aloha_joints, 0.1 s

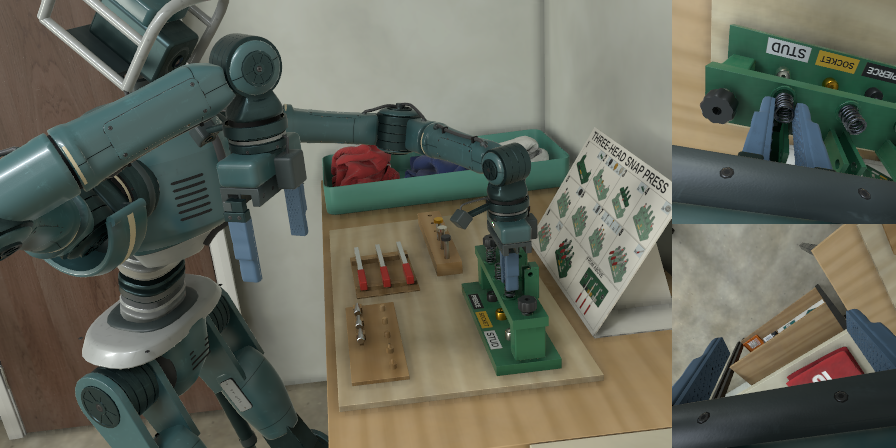R joints 129 57 -100 108 -62 105 -127, 383 -260 410, 0 0 -100, 0 100 0, 110. L joints 78 29 -81 70 79 -90 65, 566 182 149, 0 0 -100, -41 91 0, 18. Torso joints 422. Base. Camera 763 -889 735, -40 83 -39, 92 38 -12
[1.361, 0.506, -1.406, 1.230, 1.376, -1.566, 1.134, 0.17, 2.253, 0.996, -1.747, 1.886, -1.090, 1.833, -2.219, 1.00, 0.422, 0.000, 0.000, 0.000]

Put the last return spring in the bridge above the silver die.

[1.355, 0.504, -1.407, 1.229, 1.372, -1.560, 1.135, 0.00, 2.253, 0.996, -1.747, 1.886, -1.090, 1.833, -2.220, 1.00, 0.422, 0.000, 0.000, 0.000]
